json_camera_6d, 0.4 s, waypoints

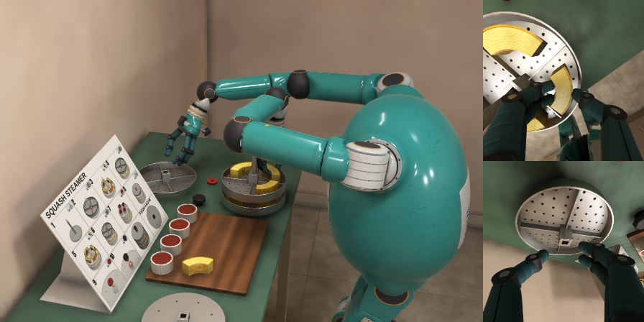R -220 -16 2065, -48 87 12, 57 41 -71, 45, tips 0 -32 146, 12 31 147, -12 31 147. L 97 21 1998, -2 87 49, 82 -26 50, 24, tips 0 20 145, 12 -20 147, -12 -21 146. Base. Camera 1097, 2 -87 -49
{"right": {"position": [-0.220, -0.016, 2.065], "rotation": [0.668, 0.277, 0.691, 0.567, 0.412, -0.713], "gripper": 0.045, "thumb": [0.000, -0.032, 0.146], "index": [0.012, 0.031, 0.147], "middle": [-0.012, 0.031, 0.147]}, "left": {"position": [0.097, 0.021, 1.998], "rotation": [-0.568, -0.416, 0.711, 0.823, -0.264, 0.503], "gripper": 0.024, "thumb": [0.000, 0.020, 0.145], "index": [0.012, -0.020, 0.147], "middle": [-0.012, -0.021, 0.146]}, "base": [0.000, 0.000, 0.000]}

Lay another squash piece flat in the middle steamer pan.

{"right": {"position": [-0.220, -0.015, 2.065], "rotation": [0.668, 0.277, 0.691, 0.567, 0.412, -0.713], "gripper": 0.046, "thumb": [0.000, -0.032, 0.146], "index": [0.012, 0.031, 0.147], "middle": [-0.012, 0.032, 0.147]}, "left": {"position": [0.097, 0.018, 1.996], "rotation": [-0.568, -0.416, 0.710, 0.823, -0.264, 0.503], "gripper": 0.029, "thumb": [0.000, 0.024, 0.146], "index": [0.012, -0.024, 0.147], "middle": [-0.012, -0.024, 0.146]}, "base": [0.000, 0.000, 0.000]}
